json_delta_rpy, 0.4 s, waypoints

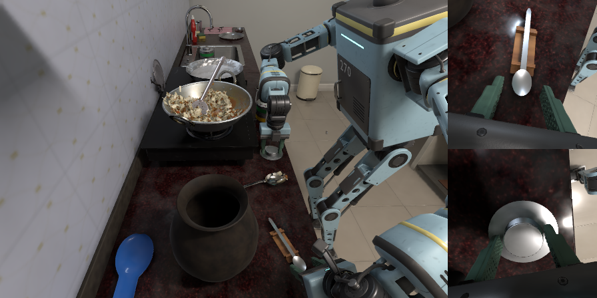R 383 83 821, 0 1 -100, -100 3 0, 58. L 392 570 841, 18 -66 -73, -96 -27 1, 51. Base. Camera 600 857 1453, -2 -78 -62, -100 4 -1

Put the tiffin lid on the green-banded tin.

{"right": {"position": {"x": 0.0, "y": -0.1, "z": 0.2}, "rotation": {"roll": 0.1, "pitch": -0.1, "yaw": -0.1}, "grip": 0.42}, "left": {"position": {"x": 0.1, "y": 0.0, "z": 0.0}}}
